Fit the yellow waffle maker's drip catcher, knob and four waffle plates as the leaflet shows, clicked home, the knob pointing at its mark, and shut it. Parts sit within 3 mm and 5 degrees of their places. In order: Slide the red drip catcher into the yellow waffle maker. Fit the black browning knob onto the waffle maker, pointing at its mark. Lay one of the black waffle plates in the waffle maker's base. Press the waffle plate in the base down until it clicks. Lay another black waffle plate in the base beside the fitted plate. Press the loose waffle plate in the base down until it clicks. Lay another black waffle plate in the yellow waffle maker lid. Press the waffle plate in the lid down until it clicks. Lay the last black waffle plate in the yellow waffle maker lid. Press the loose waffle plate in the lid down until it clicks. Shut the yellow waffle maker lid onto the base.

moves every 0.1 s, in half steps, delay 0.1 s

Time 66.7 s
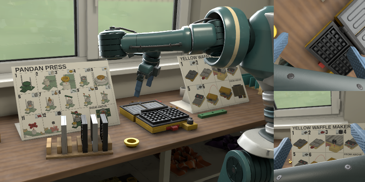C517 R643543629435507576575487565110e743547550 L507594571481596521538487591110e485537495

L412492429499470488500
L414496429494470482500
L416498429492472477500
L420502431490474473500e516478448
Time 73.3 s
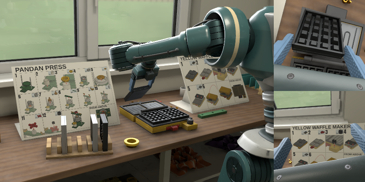C517 R643543629435507576575487565110e743547550 L507605613480588543584493553092e492551519

hold
hold
hold
L498510500
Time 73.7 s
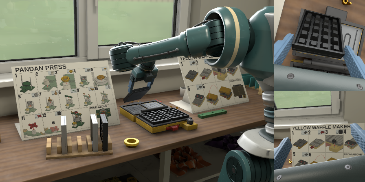C517 R643543629435507576575487565110e743547550 L506606613481588543584492553092e492551519

L498520502
L498528502500500502500
L498526502
L496518498
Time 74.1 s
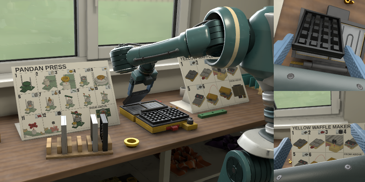C517 R643543629435507576575487565110e743547550 L505610614480588543584493553092e492552519

L496506498500500502500
L500502504497500506500
L504506506493500513500
L506512501495498510500
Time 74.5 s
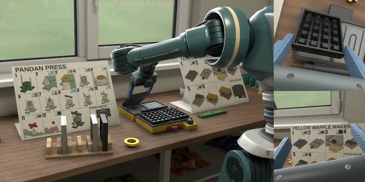C517 R643543629435507576575487565110e743547550 L505612614478588542585496553092e493553520

L505516494
L507522487
L507532485
L507536485
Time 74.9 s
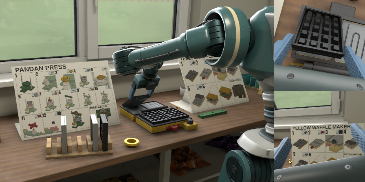C517 R643543629435507576575487565110e743547550 L507615613474587542584500554092e494555522

L505536488
L505534488
L503534490
L503534494
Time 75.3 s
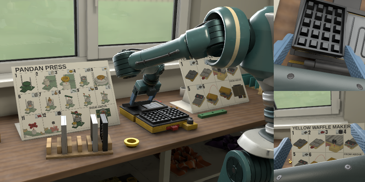C517 R643543629435507576575487565110e743547550 L508621611474587541585500553092e495557521

L502528496498500498490
L500524498498500498490
L500524498498500498490
L500522500
